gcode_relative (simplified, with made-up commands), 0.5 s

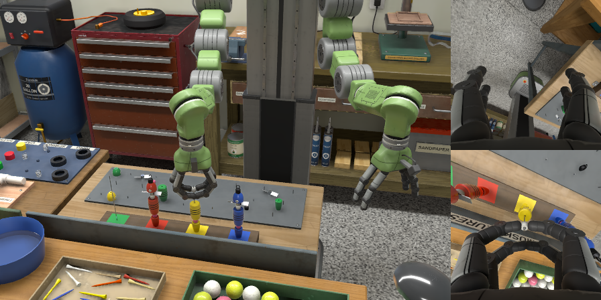R 630 -116 155, 0 0 -100, -40 92 0, 7, tips 19 -13 130, 18 10 130, -18 6 130, -18 -6 130. L 538 366 162, 0 0 -100, 53 -85 -1, 126, tips 18 74 147, 18 -74 147, -18 -74 147, -18 74 147. Base. Camera 1589 222 871, -84 -22 -50, -24 97 -2

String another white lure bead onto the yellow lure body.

T1 G91 G1 X0.1 Y-0.3 Z-31.7 A0.0 B0.0 C0.0 S0.0
